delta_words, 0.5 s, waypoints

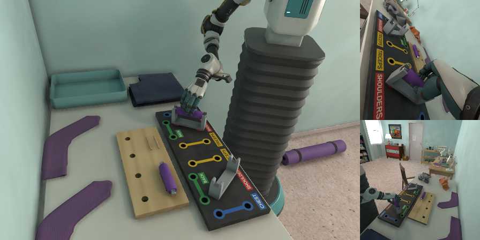R 89 605 901, -29 93 -23, -25 -31 -92, 24, tips 15 28 124, 20 68 126, 4 67 126, -13 63 121, -28 63 109. Base. Camera 706, 4 59 81, 100 -7 0

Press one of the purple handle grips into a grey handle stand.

R down 6 near 1 close 14t498522493i501487497m500493498r500499500l500500500 B500500500
